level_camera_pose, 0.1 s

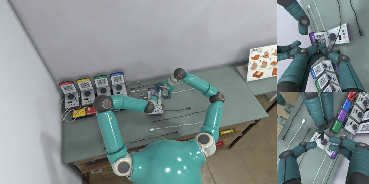R 138 1102 791, -44 90 -2, -64 -30 70, 30, tips 0 -24 130, 12 23 131, -12 23 131. L 103 1132 765, 23 69 69, -25 72 -64, 0, tips 0 1 143, 12 -1 145, -12 3 144. Base. Camera 1388, -1 80 59, 100 1 0
R534775448456590498436470570030t500500500i500500500m500500500 L526783441523569569475572436000t500500500i500500500m500500500 B500500500

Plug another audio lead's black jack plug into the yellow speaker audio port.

R533779448458591500440472575028t500502499i500499499m500499499 Lt500485491i500513493m500512493
